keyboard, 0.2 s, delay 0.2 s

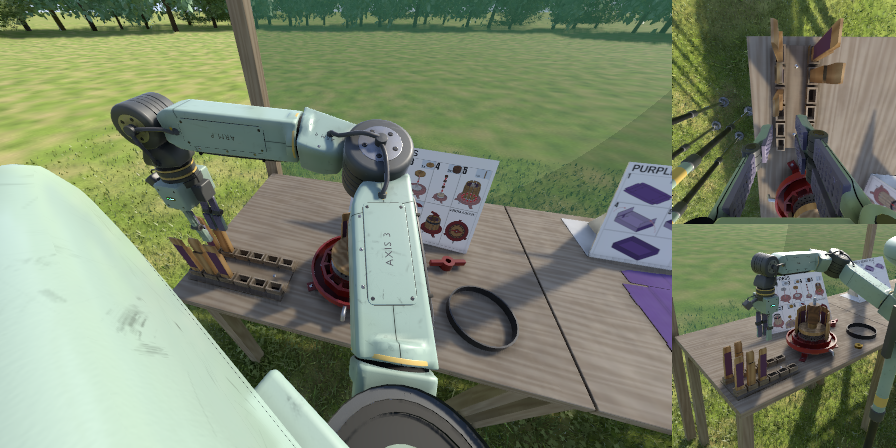R -294 375 371, 1 100 0, 24 0 97, 28. Base. Camera 1351, 0 69 72, 100 0 0

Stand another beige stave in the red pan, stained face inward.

> a1 f23 s1
